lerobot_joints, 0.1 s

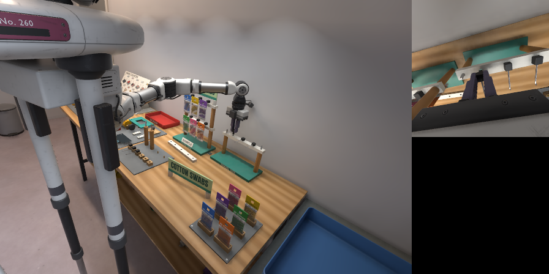R joints -8 95 88 71 86 93 135, 793 -291 970, 0 -1 -100, -32 -95 0, 15. Torso joints 655. Base. Camera -168 -572 1404, 81 37 -45, 46 -88 10
{"j1.pos": -8.0, "j2.pos": 94.9, "j3.pos": 87.7, "j4.pos": 71.0, "j5.pos": 86.0, "j6.pos": 93.4, "j7.pos": 135.3, "grip.pos": 13, "t1.pos": 655.0, "forward.pos": 0.0, "left.pos": 0.0, "turn_left.pos": 0.0}

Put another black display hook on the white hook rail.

{"j1.pos": -8.0, "j2.pos": 94.5, "j3.pos": 88.1, "j4.pos": 71.2, "j5.pos": 86.3, "j6.pos": 93.0, "j7.pos": 135.3, "grip.pos": 0, "t1.pos": 655.0, "forward.pos": -0.1, "left.pos": -0.1, "turn_left.pos": 0.0}
